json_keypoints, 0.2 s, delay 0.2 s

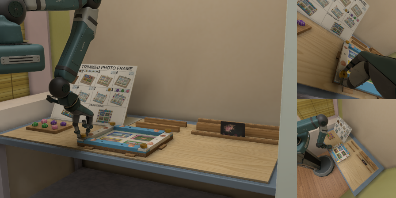R 342 91 858, -1 8 -100, 99 14 0, 12, tips 15 27 124, 15 63 126, 7 45 64. Base. Camera -268 -1136 1259, 60 78 -19, 79 -61 -1
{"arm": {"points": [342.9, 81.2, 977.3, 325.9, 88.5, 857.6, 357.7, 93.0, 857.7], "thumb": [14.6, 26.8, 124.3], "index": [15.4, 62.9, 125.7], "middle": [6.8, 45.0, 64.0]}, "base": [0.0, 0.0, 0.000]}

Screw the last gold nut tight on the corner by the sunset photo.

{"arm": {"points": [339.5, 69.1, 980.2, 317.7, 71.6, 861.1, 349.7, 75.8, 859.7], "thumb": [15.1, 25.7, 124.2], "index": [15.3, 63.6, 125.4], "middle": [6.8, 45.1, 63.9]}}
